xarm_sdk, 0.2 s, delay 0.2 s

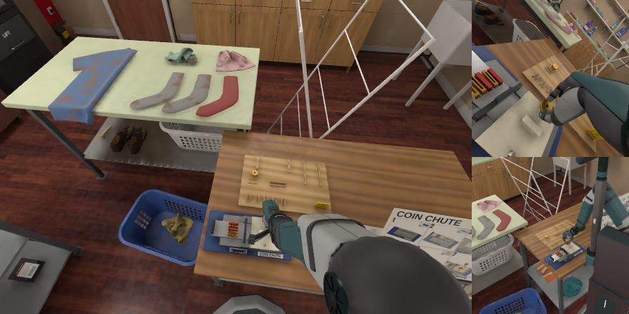R 79 486 75, 0 0 -100, 7 100 0, 11, tips 15 29 124, 16 65 125, 7 45 62. Base. Head 85 55. Camera -54 245 825, 5 57 -82, 100 -9 0
arm.set_servo_cartesian([79.0, 486.0, 74.7, 179.9, 0.0, 175.9])
arm.set_gripper_position(95)
arm.move_thumb(15.3, 29.2, 124.0)
arm.move_index(15.7, 65.1, 124.9)
arm.move_middle(6.5, 44.7, 62.4)
base.move(0.0, 0.0, 0.0)
head.move(84.9, 54.9)

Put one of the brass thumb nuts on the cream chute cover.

arm.set_servo_cartesian([78.9, 486.2, 70.9, 179.9, 0.0, 175.9])
arm.set_gripper_position(0)
arm.move_thumb(15.9, 35.5, 122.0)
arm.move_index(16.7, 58.9, 122.8)
arm.move_middle(6.5, 44.7, 63.9)
base.move(-0.1, 0.0, 0.0)
head.move(84.8, 54.9)
